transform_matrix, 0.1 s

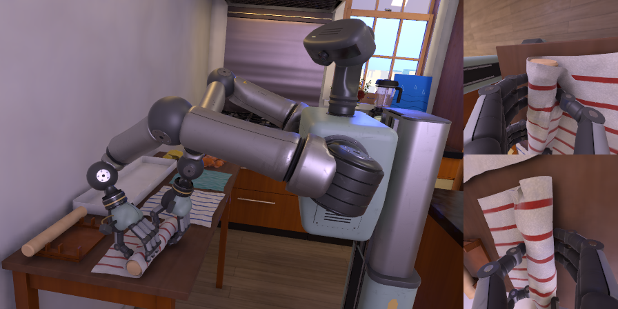R 499 -55 31, 30 -3 -95, -95 9 -30, 42, tips 0 -31 145, 23 28 147, 0 28 146, -23 29 147. L 518 79 33, -50 5 -87, 86 -10 -50, 41, tips 0 32 145, 23 -28 147, 0 -27 147, -23 -27 147. Base. Camera 210 829 545, 12 -96 -27, -99 -14 8
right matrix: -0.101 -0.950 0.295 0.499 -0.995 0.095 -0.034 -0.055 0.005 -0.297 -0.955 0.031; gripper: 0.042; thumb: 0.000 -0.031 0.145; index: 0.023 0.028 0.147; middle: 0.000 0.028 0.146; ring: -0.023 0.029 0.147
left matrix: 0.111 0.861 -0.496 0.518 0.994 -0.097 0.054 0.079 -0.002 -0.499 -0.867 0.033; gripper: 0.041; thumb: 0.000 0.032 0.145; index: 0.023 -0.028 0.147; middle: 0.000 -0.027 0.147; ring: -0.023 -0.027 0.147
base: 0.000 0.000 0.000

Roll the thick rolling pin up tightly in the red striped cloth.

right matrix: -0.100 -0.951 0.294 0.499 -0.995 0.094 -0.035 -0.055 0.006 -0.296 -0.955 0.032; gripper: 0.027; thumb: 0.000 -0.017 0.141; index: 0.023 0.021 0.145; middle: 0.000 0.021 0.145; ring: -0.023 0.021 0.145
left matrix: 0.111 0.883 -0.456 0.518 0.994 -0.099 0.051 0.079 -0.001 -0.458 -0.889 0.032; gripper: 0.027; thumb: 0.000 0.017 0.142; index: 0.023 -0.018 0.145; middle: 0.000 -0.018 0.145; ring: -0.023 -0.018 0.145
